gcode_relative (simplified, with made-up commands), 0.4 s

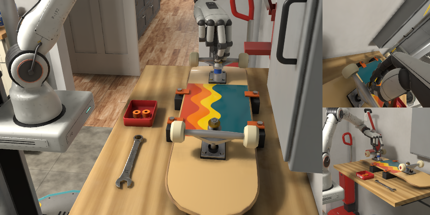R 643 194 141, 3 -25 -97, 40 -88 24, 8, tips 21 52 176, 34 79 177, 9 83 178, -14 61 80, -31 59 72. Base. Camera 647 -903 573, -16 85 -50, 99 16 -4

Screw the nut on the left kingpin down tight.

G91 G1 X-0.3 Y0.9 Z-0.2 A-0.2 B-1.2 C-3.9 S0.0
